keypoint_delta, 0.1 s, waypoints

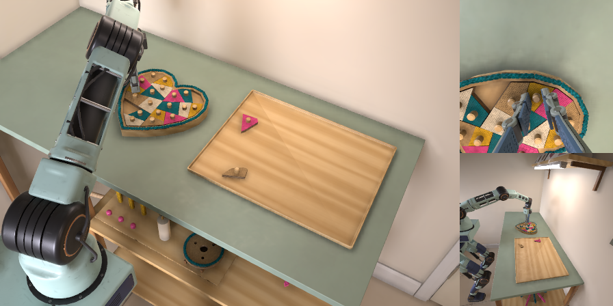R -253 922 1076, 1 100 1, -23 0 97, 22. Base. Camera 974, 3 75 66, 100 -4 0

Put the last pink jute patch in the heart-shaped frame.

R502486499498499502499499502 B500501500
